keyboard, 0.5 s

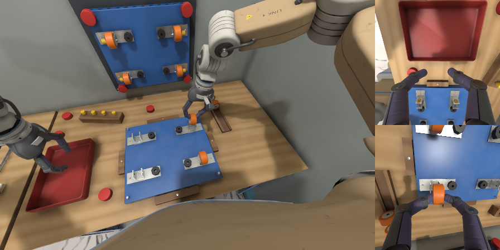R 28 432 356, -18 98 -5, -95 -19 -23, 17, tips 0 -15 144, 0 19 146. L -390 413 166, 0 100 0, -30 0 96, 42, tips 0 30 146, 0 -29 147. Base. Camera 553, 0 81 58, 100 0 0

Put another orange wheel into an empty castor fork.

R> d6 f7 w1 j1 x15
